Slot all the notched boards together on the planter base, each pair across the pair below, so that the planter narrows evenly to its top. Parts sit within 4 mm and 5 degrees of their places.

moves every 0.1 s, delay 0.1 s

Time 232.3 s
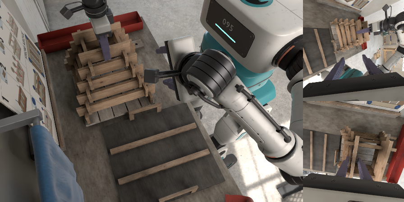C558 R460659399500600500464500593034e486589470 L508625355477571567477429567072e579623289

R504464502
R515467509
R533480519
R543490525
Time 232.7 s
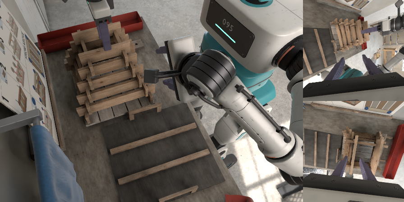C558 R464645402500600500464500593069e491583475 L508625355477570567477429566072e579623289

R542494524e514493530
R534497520
R525498514
R515499509
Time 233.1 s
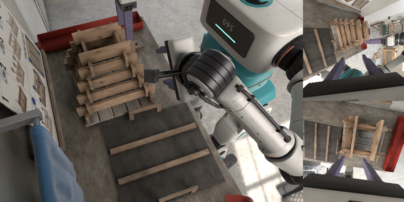C558 R480643411500600499464500593070e495581484 L508625355477571567477429567072e579623289

hold
hold
hold
R501500500
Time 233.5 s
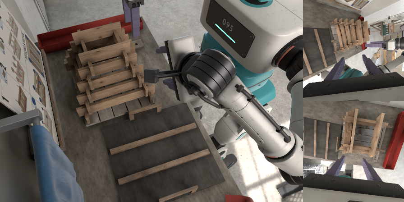C558 R483643413500600500464500593070e496581487 L508625355477571567477429567072e579623289

hold
hold
hold
hold
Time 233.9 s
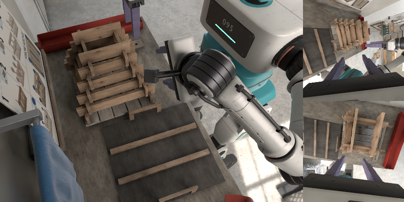C558 R484643413500600500464500593070e496581487 L508625355477571567477429567072e579623289

hold
hold
hold
hold
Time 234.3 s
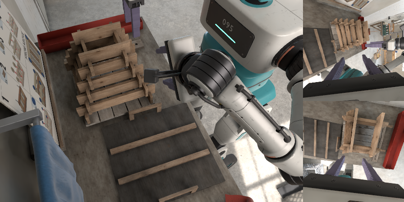C558 R484643413500600500464500593070e496581487 L508625355477571567477429567072e579623289

hold
hold
hold
hold
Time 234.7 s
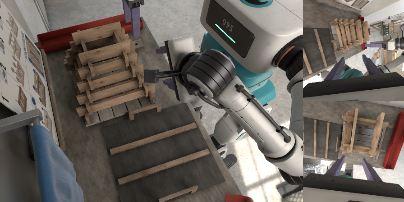C558 R484643413500600500464500593070e496581487 L508625355477571567477429567072e579623289

done
